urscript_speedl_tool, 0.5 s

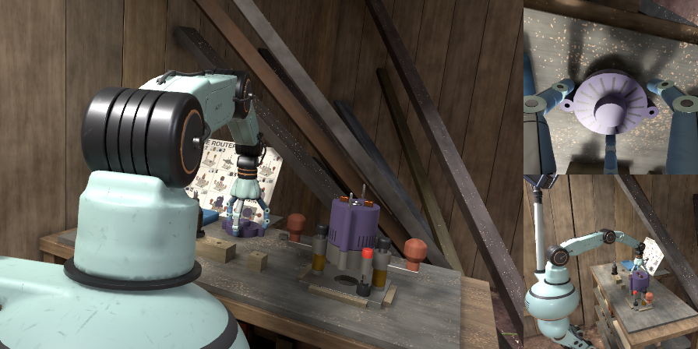R -23 382 1195, 0 100 0, 70 0 -72, 116, tips 0 -66 146, 57 33 146, -57 33 147. Base. Camera 422, 2 18 98, 100 -9 0

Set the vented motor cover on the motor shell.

speedl(in_tool([0.000, 0.000, 0.002, 0.00, 0.00, 0.00]), a=5)
rq_move(103)
set_thumb([0.000, 0.029, -0.002])
set_index([-0.025, -0.015, -0.002])
set_middle([0.021, -0.010, 0.000])
set_base([0.000, 0.000, 0.000])
